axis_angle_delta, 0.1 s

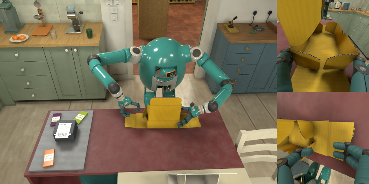R 498 -258 70, 9 49 -86, 4 -87 -49, 44, tips 0 -31 130, 12 30 131, -12 30 131. L 509 35 45, -4 -93 -38, -100 3 1, 126, tips 0 81 143, 12 -78 145, -12 -80 144. Base. Camera 1515 -277 1113, -76 4 -64, 5 100 0

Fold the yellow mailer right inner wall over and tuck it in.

right position: 0.1 -2.3 -1.5; rotation: -0.95 0.30 -0.11 9.0; thumb: 0.0 0.0 0.0; index: 0.0 0.0 0.0; middle: 0.0 0.0 0.0
left position: 0.0 0.0 0.0; thumb: 0.0 -0.4 0.2; index: 0.0 0.5 0.2; middle: 0.0 0.1 0.1
base: 0.0 0.0 0.0
